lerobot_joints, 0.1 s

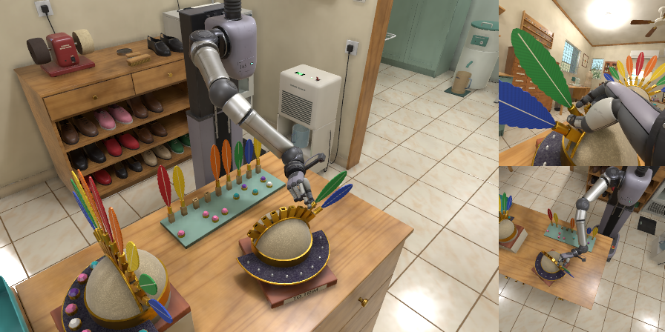R joints 79 28 57 61 3 74 -12, 702 -278 173, 83 -21 -52, 16 -80 58, 11, tips 14 22 104, 13 54 106, 6 38 53, -8 36 47. Torso joints 811. Base. Camera 1141 -894 839, -61 54 -58, 67 74 -1
{"j1.pos": 78.9, "j2.pos": 28.2, "j3.pos": 56.9, "j4.pos": 61.0, "j5.pos": 3.0, "j6.pos": 73.6, "j7.pos": -12.3, "grip.pos": 13, "thumb_x.pos": 13.6, "thumb_y.pos": 22.2, "thumb_z.pos": 104.1, "index_x.pos": 12.6, "index_y.pos": 53.5, "index_z.pos": 105.8, "middle_x.pos": 5.6, "middle_y.pos": 37.6, "middle_z.pos": 53.0, "ring_x.pos": -8.5, "ring_y.pos": 35.8, "ring_z.pos": 47.1, "t1.pos": 811.1, "forward.pos": 0.0, "left.pos": 0.0, "turn_left.pos": 0.0}

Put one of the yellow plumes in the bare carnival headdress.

{"j1.pos": 82.4, "j2.pos": 33.7, "j3.pos": 56.4, "j4.pos": 73.1, "j5.pos": 2.6, "j6.pos": 79.4, "j7.pos": -12.8, "grip.pos": 12, "thumb_x.pos": 12.6, "thumb_y.pos": 23.3, "thumb_z.pos": 104.1, "index_x.pos": 12.9, "index_y.pos": 55.9, "index_z.pos": 105.3, "middle_x.pos": 5.6, "middle_y.pos": 36.0, "middle_z.pos": 58.1, "ring_x.pos": -8.5, "ring_y.pos": 34.7, "ring_z.pos": 51.3, "t1.pos": 810.9, "forward.pos": 0.0, "left.pos": 0.0, "turn_left.pos": 0.0}
